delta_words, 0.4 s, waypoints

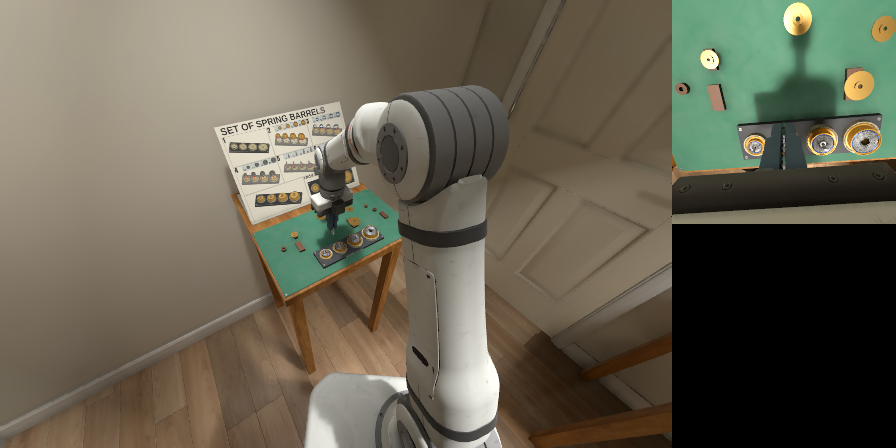R -12 518 530, -1 100 0, 85 0 53, 3. Base. Camera 595, 0 70 72, 100 0 0

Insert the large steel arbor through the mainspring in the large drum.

R right 88 away 18 tipaway 0 close 3 B500500500
